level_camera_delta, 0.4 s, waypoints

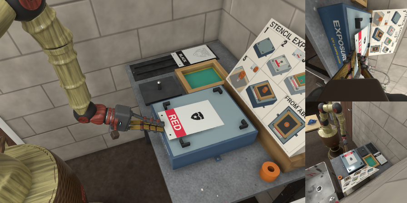R -36 690 515, 92 40 2, 39 -91 10, 7. Base. Camera 800, -6 73 68, 100 9 0

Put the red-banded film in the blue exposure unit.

R481493495500500500502 B500500500
